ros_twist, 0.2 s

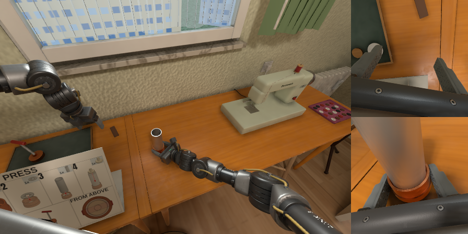R 561 194 778, 44 82 -37, 88 -47 0, 64. L 500 484 958, 18 4 -98, 22 -98 0, 90. Base. Camera 149 17 1462, 69 13 -71, 19 -98 0

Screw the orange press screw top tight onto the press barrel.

right_twist: {linear: {x: -0.002, y: 0.005, z: 0.000}, angular: {x: -0.01, y: -0.01, z: 0.00}}
right_gripper: {position: 0.050}
left_twist: {linear: {x: -0.094, y: 0.258, z: 0.001}, angular: {x: 0.09, y: -0.38, z: -0.20}}
left_gripper: {position: 0.090}
cmd_vel: {linear: {x: 0.000, y: 0.000}, angular: {z: 0.00}}
